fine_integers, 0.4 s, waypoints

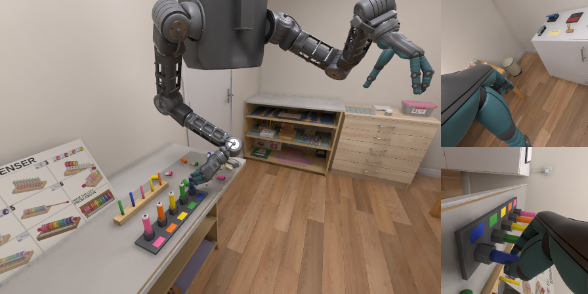R 117 -261 89, -59 -60 -54, 71 -70 1, 7, tips 16 31 125, 15 61 126, 7 45 64, -10 42 56. L 543 168 477, 0 0 -100, -100 0 0, 96, tips 15 12 123, 21 -106 124, 4 -106 125, -13 -107 122. Base. Camera 749 -541 570, -75 50 -43, 56 83 -1
11668,-26114,8934,22773,9479,-12404,717,1589,3066,12498,1541,6077,12561,692,4491,6383,-1003,4249,5644,54274,16823,47732,22216,-22206,2,9600,1511,1199,12309,2107,-10566,12423,401,-10621,12529,-1250,-10690,12154,0,0,0

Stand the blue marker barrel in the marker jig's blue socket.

11928,-25880,9512,22988,9185,-12513,1480,1574,2580,12506,1437,6552,12567,690,4494,6495,-1004,4194,5742,54279,16830,47749,22222,-22202,3,9600,1511,1199,12309,2107,-10566,12423,401,-10621,12529,-1250,-10690,12154,3,-5,0
